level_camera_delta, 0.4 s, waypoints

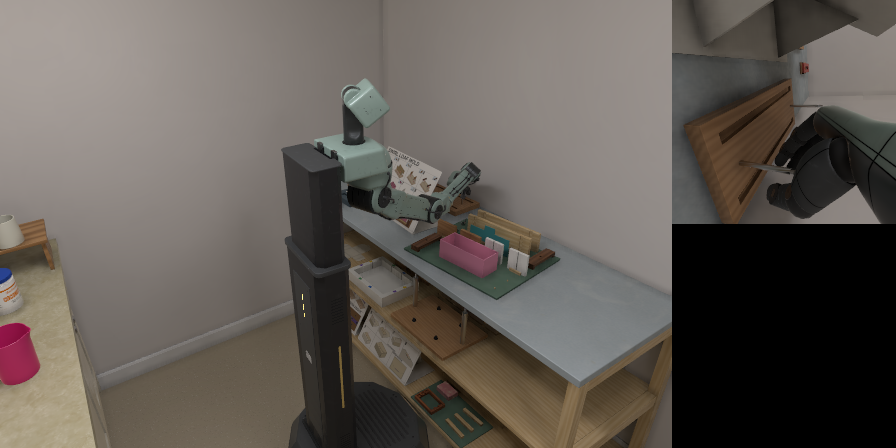R 559 987 2149, 53 70 48, -68 1 73, 26, tips 20 34 149, 27 79 150, 5 79 150, -16 79 145. Base. Camera 1080, -2 47 88, 100 5 0

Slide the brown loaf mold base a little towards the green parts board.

R499499500501500500494t500505500i500496500m500497500r500497500 B500500500
